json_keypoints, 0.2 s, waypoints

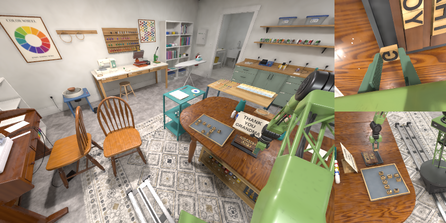R 825 -250 46, 0 0 -100, 93 -37 0, 35. Base. Camera 20 228 879, 75 31 -59, 38 -93 0
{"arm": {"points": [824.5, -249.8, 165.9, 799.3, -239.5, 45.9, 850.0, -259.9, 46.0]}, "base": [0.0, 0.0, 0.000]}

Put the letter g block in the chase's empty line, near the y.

{"arm": {"points": [829.1, -252.3, 149.3, 809.8, -244.2, 29.3, 848.5, -260.1, 29.3]}, "base": [-0.2, -0.2, 0.000]}
